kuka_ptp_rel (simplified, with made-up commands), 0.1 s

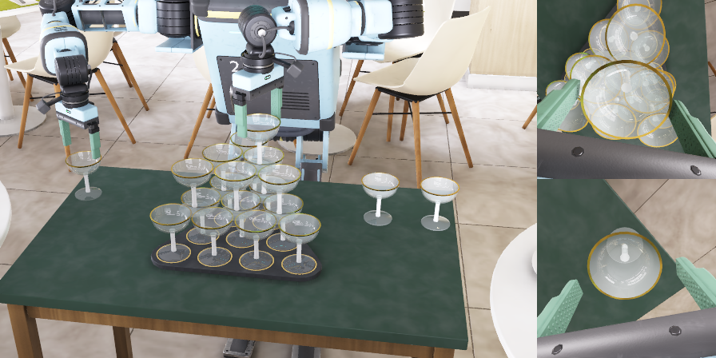R joints 125 99 -111 131 -101 81 -117, 312 -450 138, 0 -2 -100, -50 -87 1, 106. L joints 137 18 -98 88 110 -90 129, 507 51 326, 0 1 -100, 87 -50 -1, 100. Torso joints 405. Base. Camera 1907 310 960, -87 -15 -48, -17 99 -1

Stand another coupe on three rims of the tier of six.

R: PTP_REL {A1 0.01, A2 -0.08, A3 0.01, A4 0.04, A5 0.00, A6 0.05, A7 0.12}
L: PTP_REL {A1 0.80, A2 1.50, A3 0.57, A4 0.94, A5 0.57, A6 -0.99, A7 -0.28}
